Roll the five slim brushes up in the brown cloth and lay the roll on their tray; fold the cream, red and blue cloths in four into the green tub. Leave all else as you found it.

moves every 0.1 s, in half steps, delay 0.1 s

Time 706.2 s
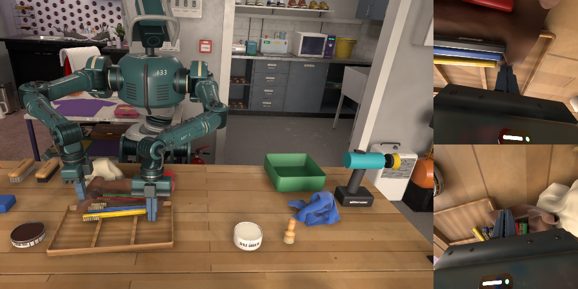C526 R401646444505600500488500599002e346582498 L458650427501598478600500504001e501591499

R502498469493498499500 L504496489496500500500
R501498467491498500500 L506498489496500500500
R503498466491500500500 L505500487496500500500
R503502468491500500500 L507500486496500500500
R503504468491498500500 L506500489496500500500
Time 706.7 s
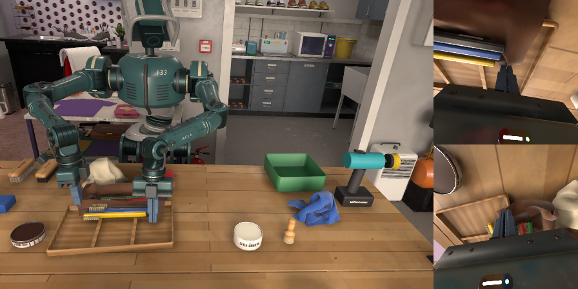C526 R401645435506600494488507599002e350583496 L459649424501597475600500504001e502591499

R505506467491498500500 L506500489496500500500
R503508468488498499500 L506502489
R503508472488498499500 L504502489498500501500
R502506479493500499500 L500500491498500501500
R501502488496500500500 L500500496497500499500
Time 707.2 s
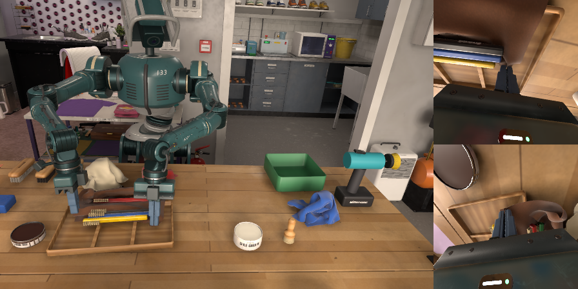C526 R402647427507599485486516598002e354584495 L461649421500596472600501504001e501591499

hold
R500500500
hold
R500502500
R501506506
R500508511
